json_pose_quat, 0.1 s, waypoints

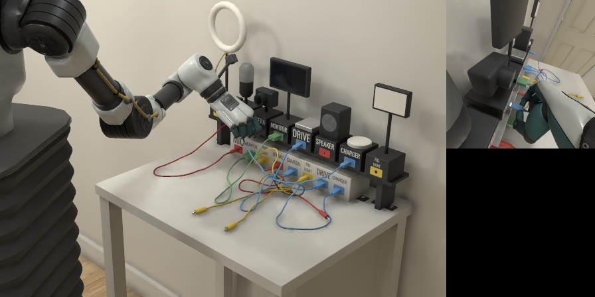R 535 -438 85, 32 -22 -92, -54 -84 1, 1, tips 18 35 105, 19 57 107, 7 45 63, -11 43 55, -23 42 51. Base. Camera -1128 -805 809, 88 23 -41, 26 -97 1
{"arm": {"position": [0.535, -0.438, 0.085], "rotation": [0.059, 0.940, -0.277, 0.190], "gripper": 0.001, "thumb": [0.018, 0.035, 0.105], "index": [0.019, 0.057, 0.107], "middle": [0.007, 0.045, 0.063], "ring": [-0.011, 0.043, 0.055], "little": [-0.023, 0.042, 0.051]}, "base": [0.000, 0.000, 0.000]}

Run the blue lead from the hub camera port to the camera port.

{"arm": {"position": [0.540, -0.440, 0.089], "gripper": 0.000, "thumb": [0.020, 0.047, 0.099], "index": [0.021, 0.047, 0.101], "middle": [0.007, 0.045, 0.062], "ring": [-0.010, 0.043, 0.055], "little": [-0.021, 0.042, 0.051]}, "base": [0.000, 0.000, 0.001]}
